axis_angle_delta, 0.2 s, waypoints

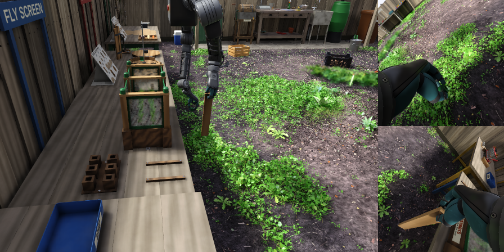R 118 -382 920, -22 27 -94, -3 -96 -27, 5, tips 14 37 124, 24 57 125, 7 58 124, -10 43 56. L 99 209 574, -16 0 -99, -99 0 16, 20, tips 15 -28 125, 23 -63 126, 6 -63 125, -10 -43 56. Base. Camera -166 -1775 1481, 11 88 -47, 99 -11 2

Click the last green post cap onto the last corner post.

right position: 0.0 0.0 0.0; rotation: 0.92 0.39 0.01 0.1; gripper: 0.0; thumb: 0.9 4.4 -2.8; index: -0.5 -2.6 -1.4; middle: -0.2 -2.1 -1.3; ring: 0.0 0.0 0.0
left position: 0.0 0.0 0.0; gripper: 0.5; thumb: 0.1 -1.6 -0.5; index: -0.1 0.7 -0.2; middle: 0.0 0.8 -0.4; ring: 0.0 0.0 0.0
base: -0.1 5.7 0.0
